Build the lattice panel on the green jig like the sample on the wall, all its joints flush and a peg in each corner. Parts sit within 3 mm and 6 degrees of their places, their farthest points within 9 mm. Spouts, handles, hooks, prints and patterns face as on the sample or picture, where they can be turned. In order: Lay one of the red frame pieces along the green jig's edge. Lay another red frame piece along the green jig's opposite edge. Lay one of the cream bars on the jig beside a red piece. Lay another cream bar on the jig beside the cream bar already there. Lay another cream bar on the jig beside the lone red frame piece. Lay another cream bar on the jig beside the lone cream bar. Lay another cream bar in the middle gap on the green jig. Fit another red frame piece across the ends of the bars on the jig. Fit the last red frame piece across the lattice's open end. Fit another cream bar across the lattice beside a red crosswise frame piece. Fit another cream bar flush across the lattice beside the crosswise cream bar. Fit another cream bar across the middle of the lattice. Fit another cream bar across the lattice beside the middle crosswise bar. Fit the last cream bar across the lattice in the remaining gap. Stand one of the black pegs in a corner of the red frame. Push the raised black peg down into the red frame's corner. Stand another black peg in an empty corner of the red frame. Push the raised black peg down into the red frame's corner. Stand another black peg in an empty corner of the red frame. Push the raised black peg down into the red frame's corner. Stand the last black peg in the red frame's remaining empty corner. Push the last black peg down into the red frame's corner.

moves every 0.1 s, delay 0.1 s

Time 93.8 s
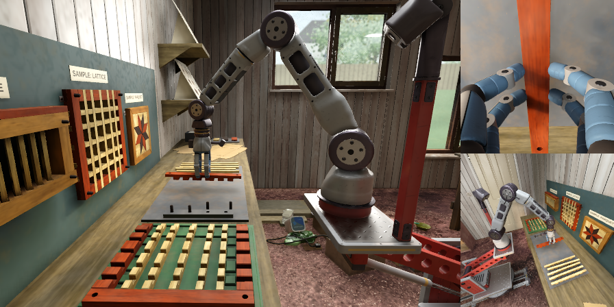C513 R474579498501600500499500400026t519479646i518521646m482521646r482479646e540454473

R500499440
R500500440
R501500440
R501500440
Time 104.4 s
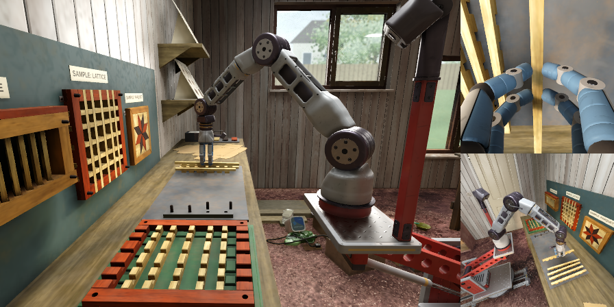C513 R474579542501600500499500400009t519488647i518513647m482512646r482488646e537464494

R500500442
R499501442
R499500442
R500500441
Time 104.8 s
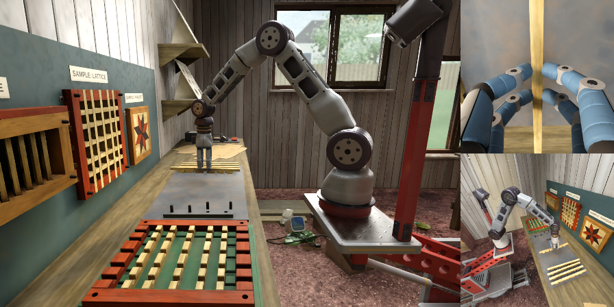C513 R474579519501600500499500400009t519488647i518513647m482512646r482488646e539457482

R500500442499501500500
R500500442
R500499442
R500500442
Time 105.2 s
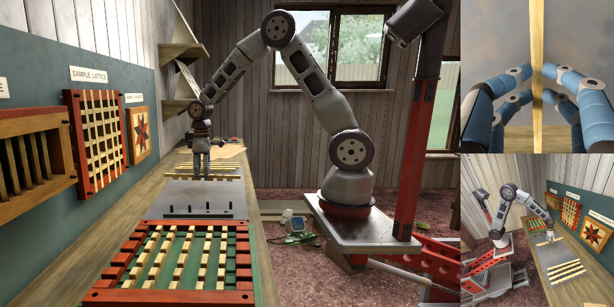C513 R474579496501600500498500400009t519488647i518513647m482512646r482488646e540453471

R500500442
R500500442
R500500442
R500500442
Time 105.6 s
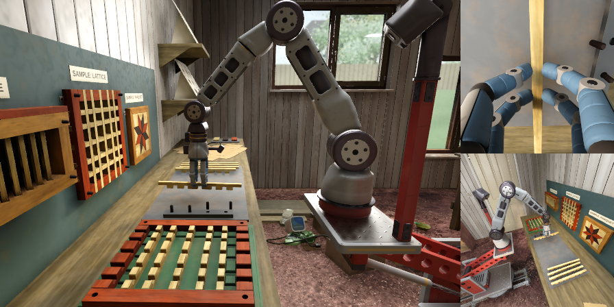C513 R474579475501600500498500400009t519488647i518513647m482512646r482488646e541451460

R499500441
R499500441
R500500442
R500500442
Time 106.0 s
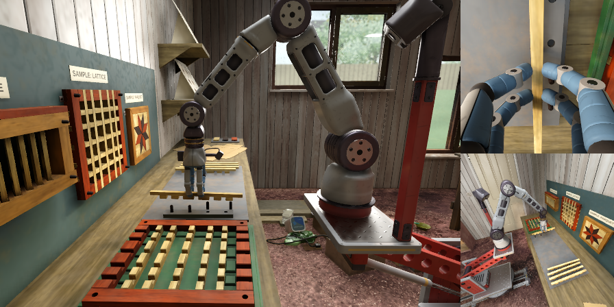C513 R473579448501600501498501400009t519488647i518513647m482512646r482488646e541450449

R500500442
R500500442
R501499442
R500500442
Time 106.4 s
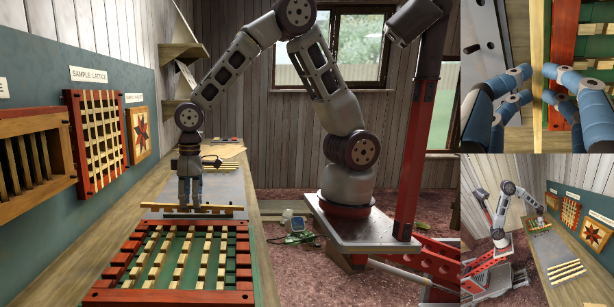C513 R473579425501600501498501400009t519488647i518513647m482512646r482488646e541451439

R500500442
R500500442
R500499442
R500500442
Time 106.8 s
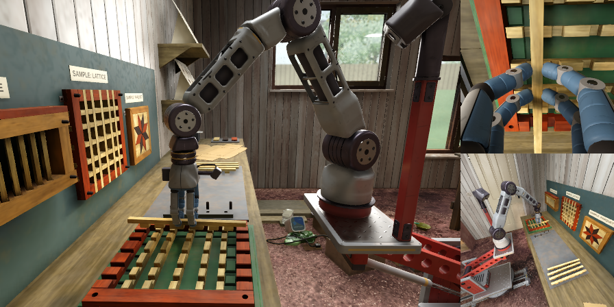C513 R473579401501600501498501400009t519488647i518513647m482512646r482488646e539454428

R500500442
R500500443
R500500448
R500500455
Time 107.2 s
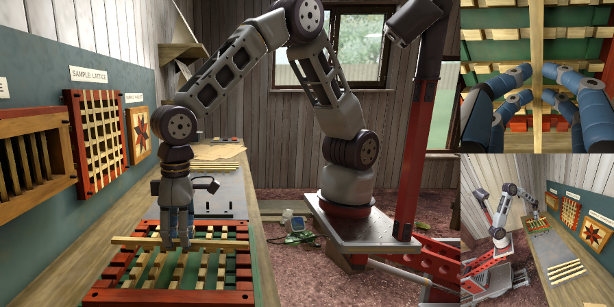C513 R472579378501600501498501400009t519488647i518513647m482512646r482488646e538460416

R500500467
R500500479
R500504491
R499509498
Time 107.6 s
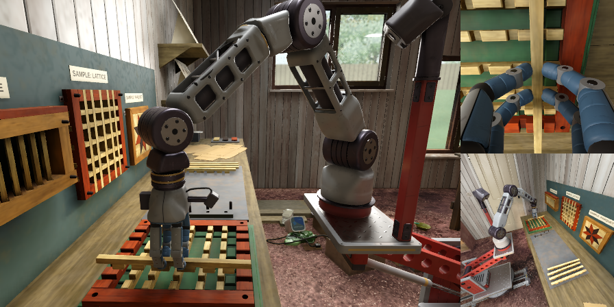C513 R472579363501600501498501400009t519488647i518513646m482512646r482488646e537464409

R499507500
hold
hold
hold
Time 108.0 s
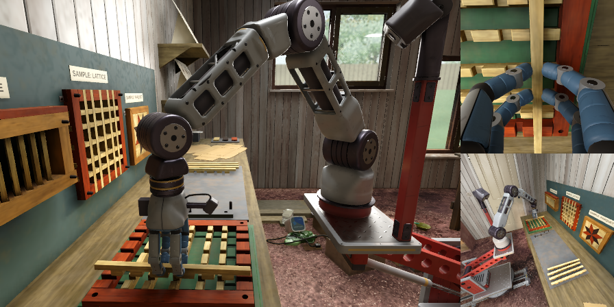C513 R472581362501600500498500400009t519488647i518513646m482512646r482488646e536465408

R502502501500500499500t500511495i500484493m500485494r500515494
R504505501500500498500t500516492i500477488m500478489r500522490
R503507501t500517492i500476488m500477489r500523489
R501508500t500516492
R500509500i500475487m500477488
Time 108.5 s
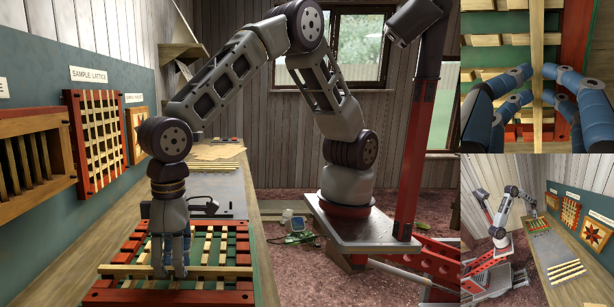C513 R473583363502600500498500400008t519489646i518513646m482512646r482488646e535466408

R500509500
R500509500
R500510500
R500511500
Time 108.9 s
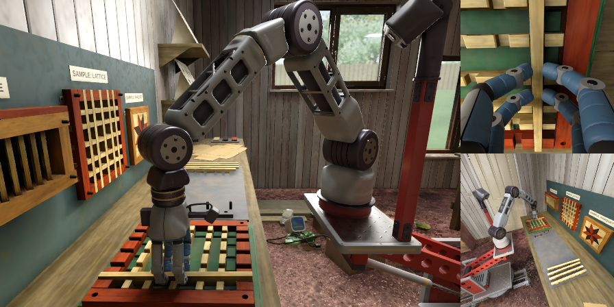C513 R473586363502600500498500400007t519489646i518512646m482512646r482488646e534467407

R500512500
R500510500
R500512501
R500512501i500477489r500523489
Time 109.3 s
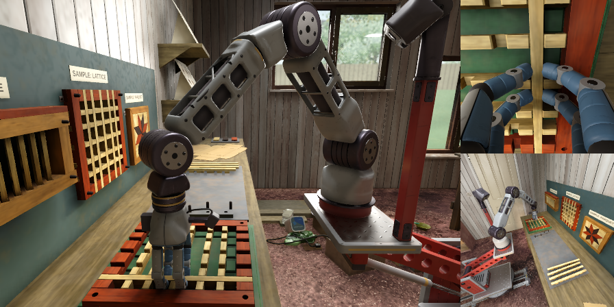C513 R473589363502600500498500400007t519489646i518512646m482512645r482488646e533468406

R500512501500500499500
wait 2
R500509500t500512495i500482492m500482492r500517492
R500506500t500504499i500493498m500494498r500506498
R500504500t500499500i500500501m500500501r500500501
R500502501i500501500m500501500r500500501
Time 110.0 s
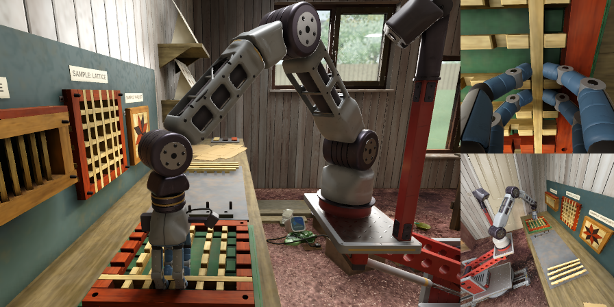C513 R473589363503600500498500400009t519488646i518513646m482512646r482487646e533468406

R500501501r500500499
Rt500500499i500500499m500501499r500500499
R500499500t500498499i500501499m500501499r500499499
R500498500t500498500r500499500
R500491500m500501500
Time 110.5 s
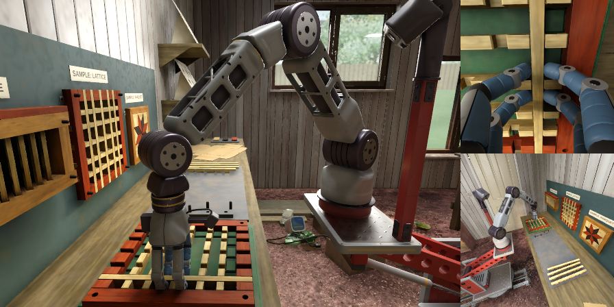C513 R473589363503600500498500400013t519486645i518515646m482514645r482486646e533468406

R500484501
R500479506
R500481513t500499501i500501501m500501501r500498501
R500488527
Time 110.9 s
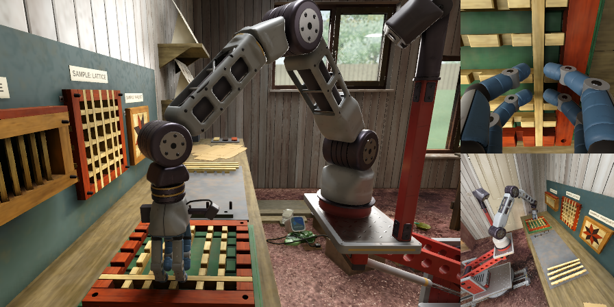C513 R473585363503600500498500400015t519485646i518516646m482515645r482486646e535466408

R500495539t500499501m500501501
R500500551t500499500r500499500
R499500557m500501500r500499500
R499500561
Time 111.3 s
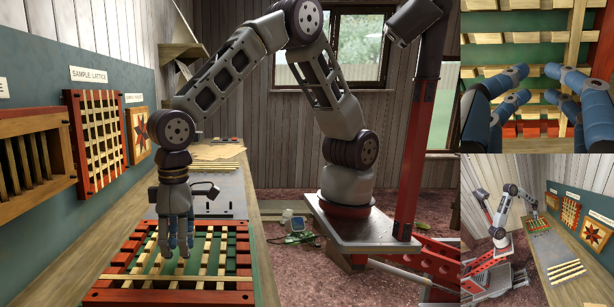C513 R473581378503600500499500400017t519484647i518517647m482517647r482484647e537460416

R499500561501501501500r500499500
R500500561
R499500561
R499500561
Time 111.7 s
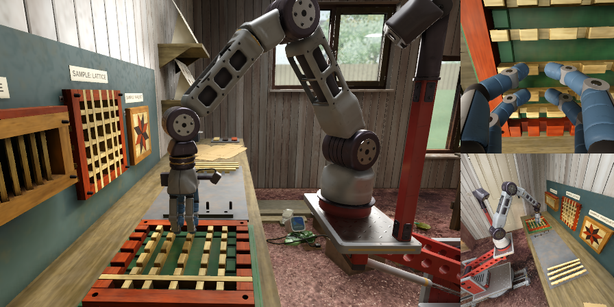C513 R473581403502600500498500400018t519483647i518517647m482517646r482483647e538455429

R499500561
R500500561
R499500561
R499500560
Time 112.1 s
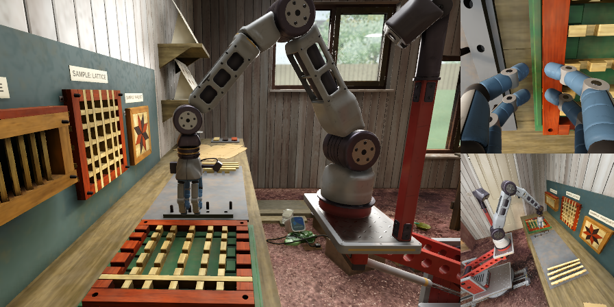C513 R473581428502600500498500400018t519483647i518517647m482517646r482483647e540452440

R499501561
R500500561501501500500
R499500561
R499500560
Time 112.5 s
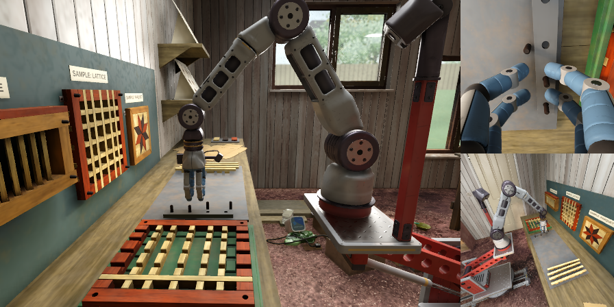C513 R473581452502600500497500400018t519483647i518517647m482517646r482483647e540451451

R499500561
R500500561
R500500561
R499500560
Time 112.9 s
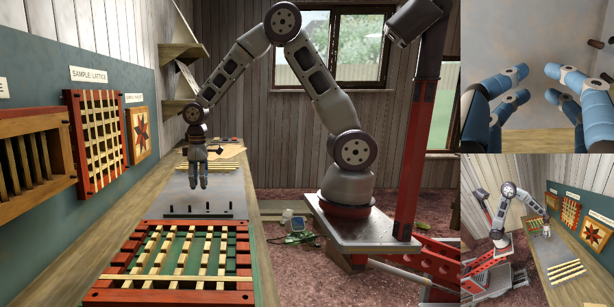C513 R473581477502600500497500400018t519483647i518517647m482517646r482483647e539452462

R499500560500501501500
R499500561
R500500561
R500500561501500500500
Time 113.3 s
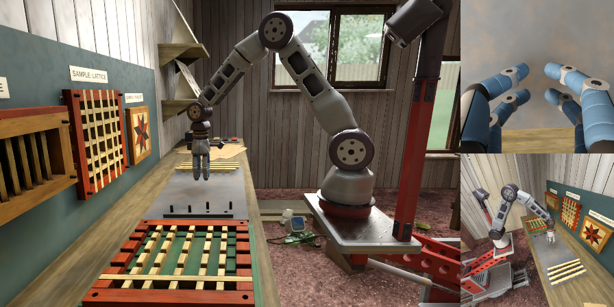C513 R473581502501600499496499400018t519483647i518517647m482517646r482483647e538455474

R500500560
R499500561
R499500561
R500500561
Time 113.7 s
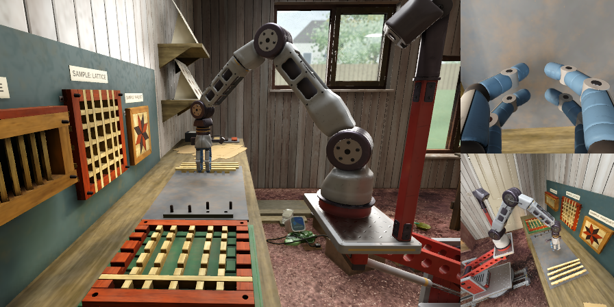C513 R474580526501600499496499400018t519483647i518517647m482517646r482483647e537460486

R500500559501501500500
R500500554
R499500547
R499499534
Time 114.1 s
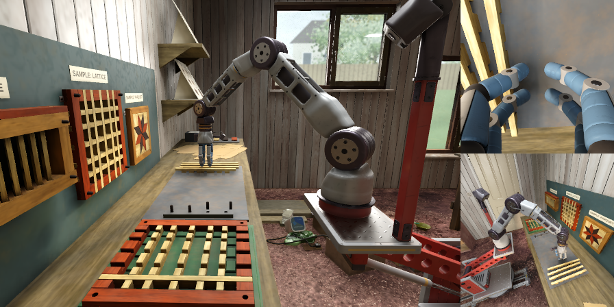C513 R474581550501600499495499400018t519483647i518517647m482517646r482483647e535468499

R500502521
R500509509
R500516504
R500513500
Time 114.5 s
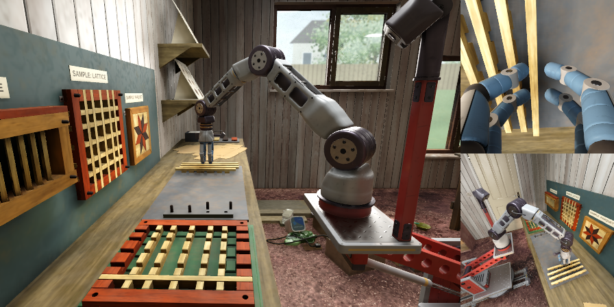C513 R474582560501600499495499400018t519483647i518517647m482517646r482483647e534473505

hold
hold
hold
R501504501
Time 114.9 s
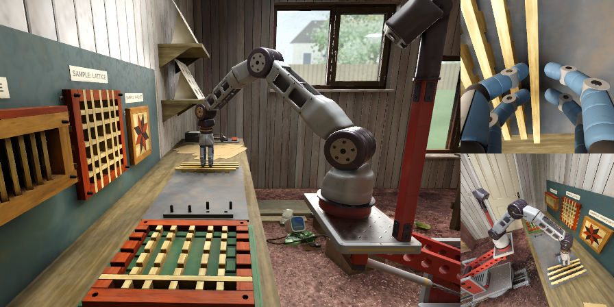C513 R474585560501600500495500400018t519483647i518517647m482517646r482483647e533474505

R502509501500500501500
R502512501
R501510500
R500507499
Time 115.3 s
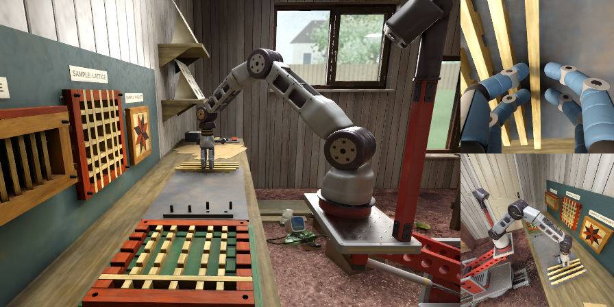C513 R474589561500600500495500400018t519483647i518517647m482517646r482483647e533475506

R500503497
R500501496
R500500496
R500501498
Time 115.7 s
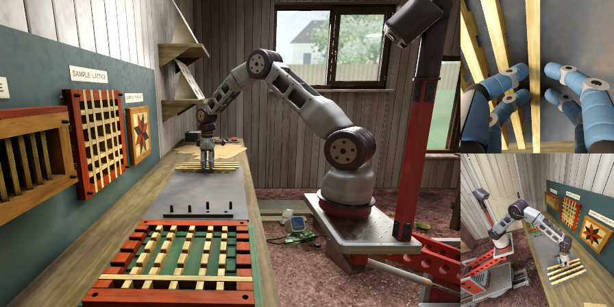C513 R474590560500600500495500400018t519483647i518517647m482517646r482483647e533475506

R500502501
R500503502
R500503501
hold
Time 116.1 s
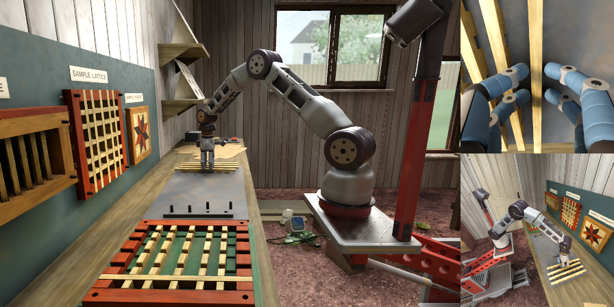C513 R474591560500600500495500400018t519483647i518517647m482517646r482483647e533475506

R500501500
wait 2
Rt500503500i500497500m500497500r500503500
R500500501t500505500i500495500m500496500r500505500
Rt500505500i500495500m500496500r500505500
R500500501t500505500i500495500m500495500r500505500
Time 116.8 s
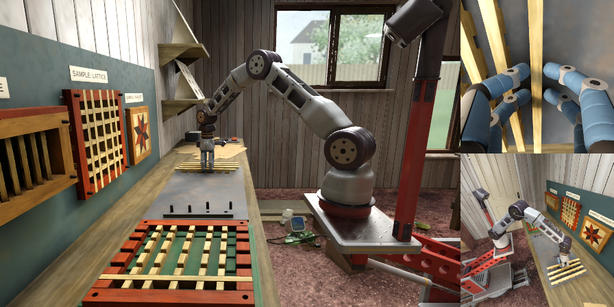C513 R474591560500600500495500400013t519486647i518515647m482515646r482485647e532476506

R500499501t500499500i500500499m500495500r500501500
R500496500t500503498i500495498m500496498r500504498
R500487500t500507497i500489496m500492496r500510496
R500477499t500511495i500485494m500488494r500515493
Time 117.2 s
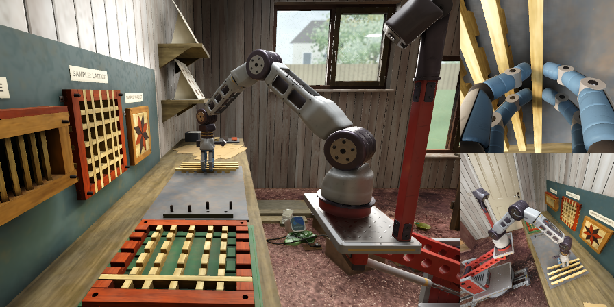C513 R474590560500600500495500400011t519487647i518514647m482513647r482486647e533476506

R500472494t500510496r500514494
R500473487
R500483474
R500493463
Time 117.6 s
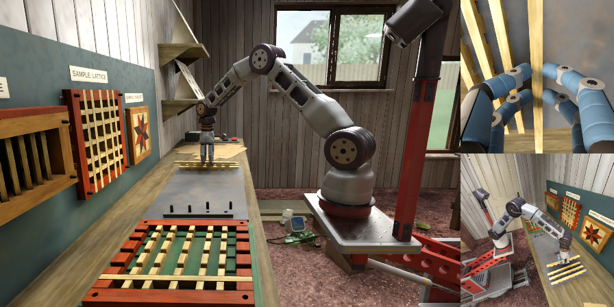C513 R474582559500600500495500400009t519488646i518513646m482513646r482488646e535470503

R500499451
R500500445
R500500442
R500501442
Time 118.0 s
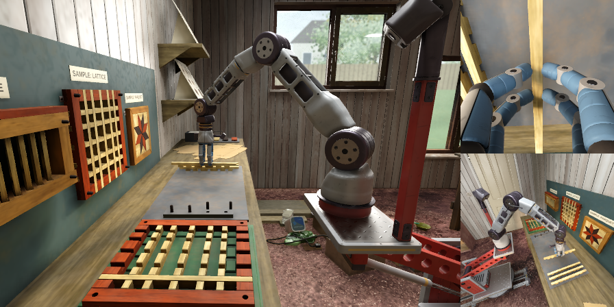C513 R474579540500600500495500400009t519488646i518513646m482512646r482488646e537463492

R500500442
R500500442
R500500443499499500500
R500500443
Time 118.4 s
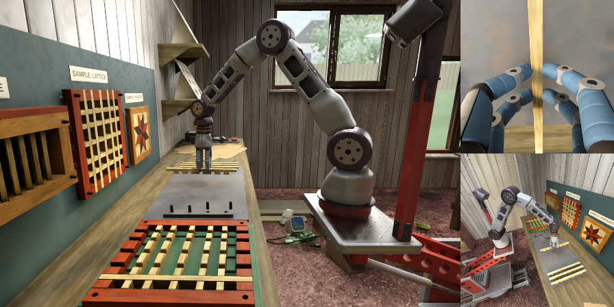C513 R474579516500600500495500400009t519488646i518513646m482513646r482488646e539457480

R500500442
R500500442
R500500442
R500500442
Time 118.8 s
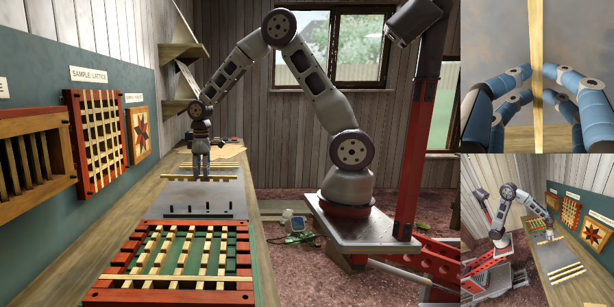C513 R474579493500600500496500400009t519488646i518513646m482513646r482488646e540453469

R500500442
R500500442
R500500442
R500500442
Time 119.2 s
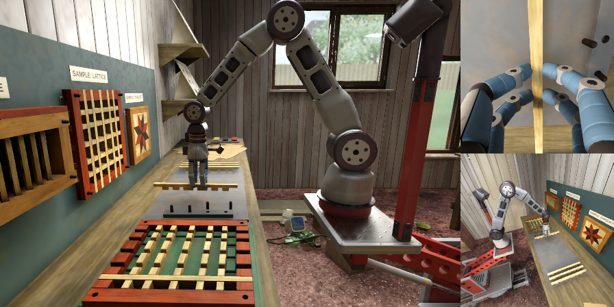C513 R473579469501600500496500400009t519488646i518513646m482513646r482488646e541451458

R500500443499499500500
R500499442
R500500442
R500500442
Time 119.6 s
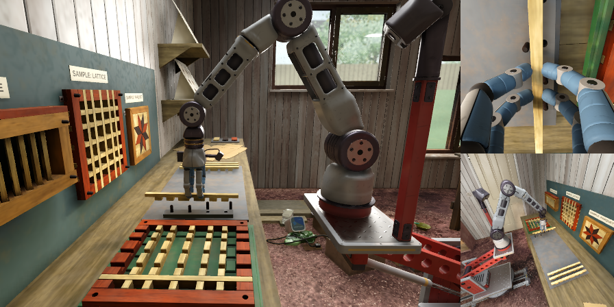C513 R473579446500600500497500400009t519488646i518513646m482513646r482488646e541450448

R500500443
R500499442
R500500442
R500500442
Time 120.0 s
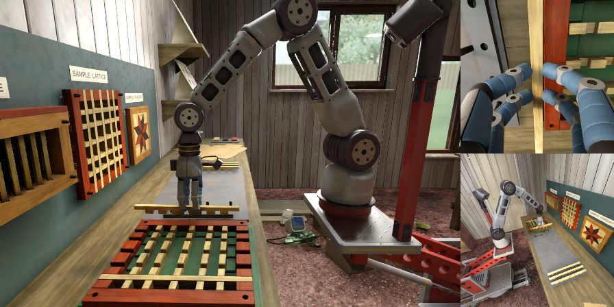C513 R473579422500600500497500400009t519488646i518513646m482513646r482488646e541452438

R500500443
R501500443
R500500442500499500500
R500500443
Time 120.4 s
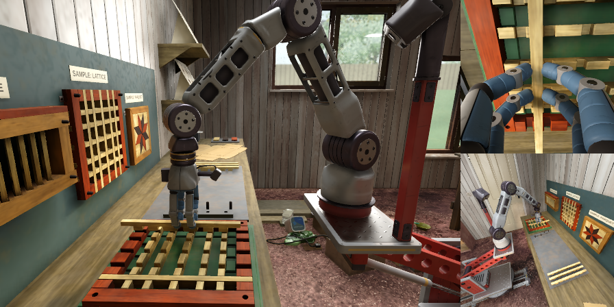C513 R473579399501600501497501400009t519488646i518513646m482512646r482488646e539455427

R500500448
R500500455
R500499468
R501501480
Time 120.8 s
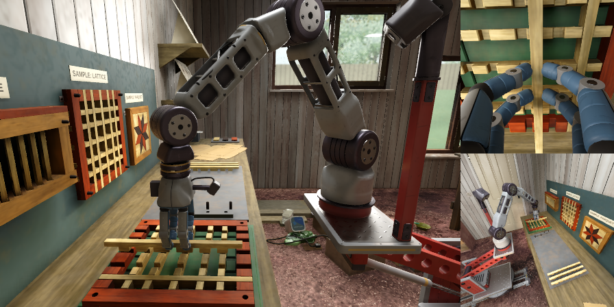C513 R472579377500600501498501400009t519488646i518513646m482513646r482488646e538460416

R500505491
R500509496
R500507500
hold
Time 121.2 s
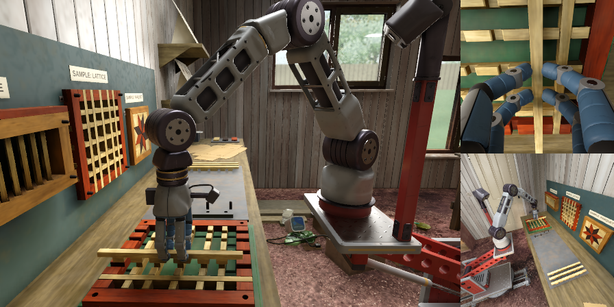C513 R472581372500600501498501400009t519488646i518513646m482513646r482488646e537462413

hold
R501502501499500498500t500511496i500484493m500485494r500515494
R502505501499500497500t500516492i500477488m500478489r500522489
R502508501i500476488m500477489r500523489
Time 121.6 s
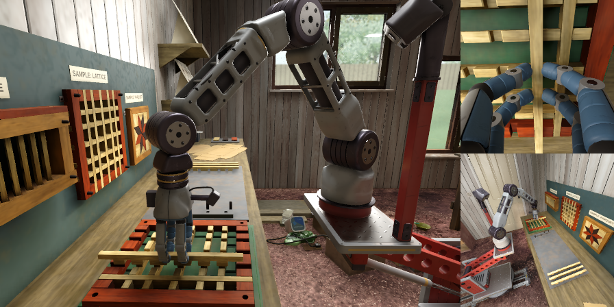C513 R473582372501600500498500400008t519488646i518513646m482512646r482488646e536462413

R501508500t500516492m500477488
R501508500i500476488
R500510500
R500512500
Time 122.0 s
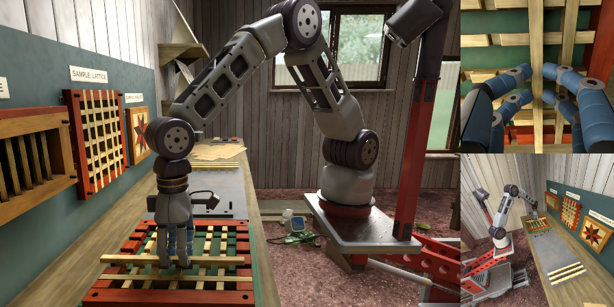C513 R473584372503600500498500400008t519489646i518512646m482512645r482488646e535463412

R500513500
R501514501
R501517501501500499500
R501520501
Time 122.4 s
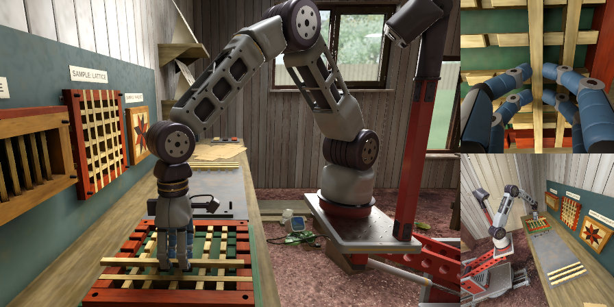C513 R473586372502600500498500400007t519489646i518512646m482512645r482488646e534464412

R501522501
R501518501
hold
hold
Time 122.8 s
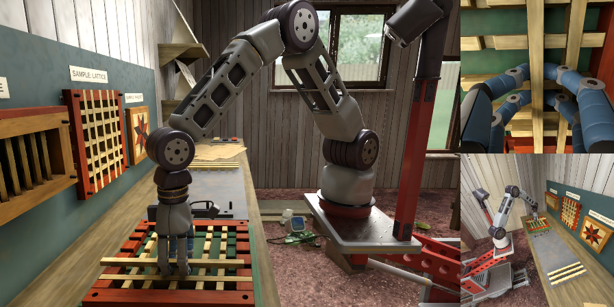C513 R473589372503600500498500400007t518488646i518512645m482511644r482489645e533466411

R500508501t500508497i500488495m500489496r500512495
R500506501t501500500i500499500m500499500r500501500
R500504501t500499500i500500501m500501500r500499500
R500501500i500500499
R499500500t500499500i500500499r500499500
Ri500500499m500501500
Rt500499500i500501500r500499500
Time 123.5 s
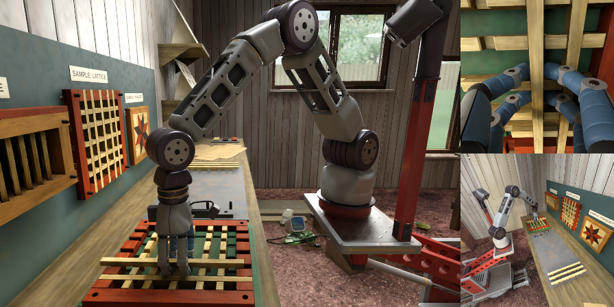C513 R473589372503600500498500400012t519486646i518514646m482513645r482487646e533466411

R500499501m500501500
R500495500
R500492500
R500490500
R500490500
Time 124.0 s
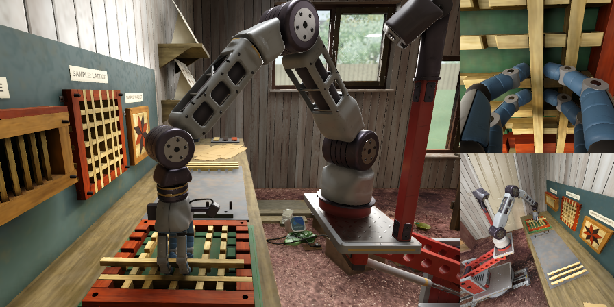C513 R473588372503600500498501400014t519485646i518515646m482514645r482486646e534465411

hold
R500498500m500499499
hold
hold
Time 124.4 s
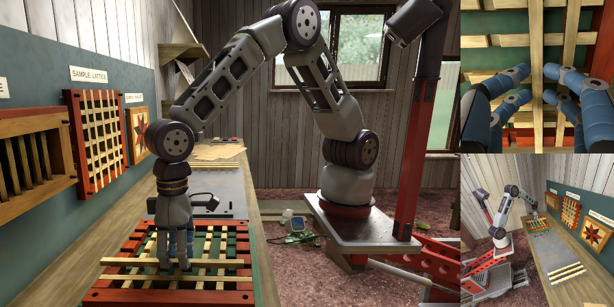C513 R473585372503600501498501400014t519485646i518515646m482514644r482486646e535464412

R500492500t500503500i500498501m500504502r500502501
R500485500t500504501i500497501r500503501
R500480500i500496501m500504502r500504501
R503482500t500505500i500495500r500505500
R516488500500500501500t500506500i500494500r500506500
